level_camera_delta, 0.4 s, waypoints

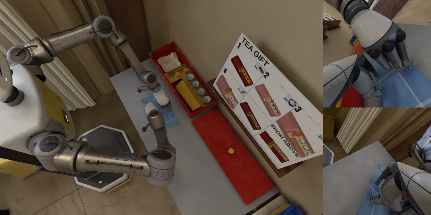R -123 1152 455, 16 98 14, -52 -3 85, 18, tips 15 26 134, 17 73 135, 7 47 81, -11 44 71. L -49 1152 502, 19 98 8, -51 3 86, 17, tips 14 -26 135, 16 -72 136, 7 -47 80, -11 -43 71. Base. Camera 1169, -6 92 39, 100 6 0

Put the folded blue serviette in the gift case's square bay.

R499502500500500501482t503522495i503478495m500500497r500500497 L501503499499500500483t503475493i503523492m500500496r500500497 B500500500
